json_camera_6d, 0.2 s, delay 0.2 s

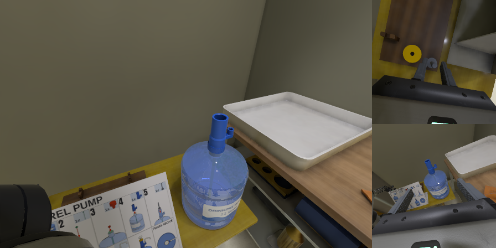R 338 85 77, -35 -19 92, 93 -9 34, 110. L -523 369 571, 39 66 64, 43 48 -76, 32. Base. Head 34 32. Camera 1267, 0 -85 -53
{"right": {"position": [0.338, 0.085, 0.077], "rotation": [-0.020, -0.978, -0.207, 0.935, -0.092, 0.343], "gripper": 0.110}, "left": {"position": [-0.523, 0.369, 0.571], "rotation": [0.813, -0.575, 0.093, 0.429, 0.482, -0.764], "gripper": 0.032}, "base": [0.000, 0.000, 0.000], "head": [0.602, 0.561]}

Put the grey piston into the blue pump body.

{"right": {"position": [0.338, 0.086, 0.077], "rotation": [-0.020, -0.978, -0.206, 0.935, -0.092, 0.343], "gripper": 0.110}, "left": {"position": [-0.524, 0.369, 0.570], "rotation": [0.813, -0.575, 0.094, 0.429, 0.481, -0.764], "gripper": 0.009}, "base": [0.000, 0.000, 0.001], "head": [0.599, 0.561]}
